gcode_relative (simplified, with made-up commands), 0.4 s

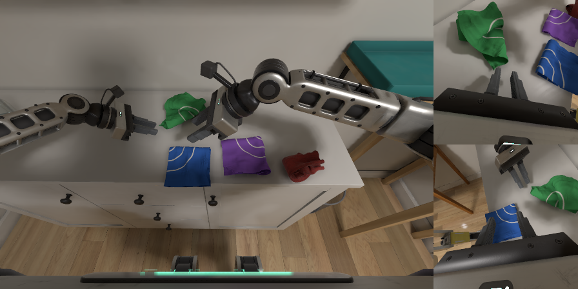R 402 53 949, 7 71 -70, 99 -11 -1, 46. L 503 214 835, 27 -71 -65, -94 -34 -1, 22. Base. Head 0 54. Camera 113 0 1286, 58 0 -81, 0 -100 0

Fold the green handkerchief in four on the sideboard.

T2 G91 G1 X3.4 Y-13.3 Z-6.5 A-0.6 B0.0 C2.1 S19.2
